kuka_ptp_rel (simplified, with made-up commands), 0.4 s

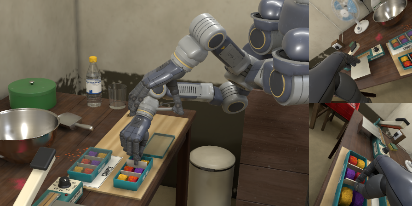R joints 52 33 -72 88 63 -66 -48, 477 -95 52, 5 12 -99, 42 90 13, 0, tips 16 40 124, 18 51 126, 7 45 63, -10 43 56, -22 42 51. L joints -70 79 57 127 -71 -100 -45, 402 136 325, 0 0 -100, -100 0 0, 96, tips 15 12 123, 21 -106 124, 4 -106 125, -13 -107 122, -28 -104 102. Torso joints 621. Camera 340 1257 793, 6 -93 -37, -100 -7 2

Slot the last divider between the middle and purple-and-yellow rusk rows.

R: PTP_REL {A1 -0.07, A2 -0.22, A3 -0.04, A4 -0.51, A5 -0.03, A6 0.34, A7 -0.47}
